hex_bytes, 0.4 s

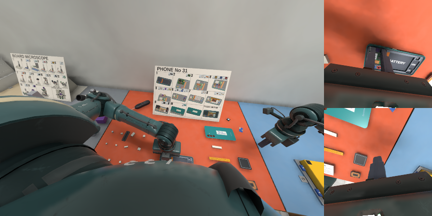R 447 464 213, 0 100 1, 91 -1 42, 0. L 21 539 190, 1 100 1, 99 -1 -14, 14. Base. Head 28 47. Camera 558, 0 73 68, 100 0 0

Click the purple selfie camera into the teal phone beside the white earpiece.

800800800800800800FFF7FF8017B0800800800FFB800800800800800
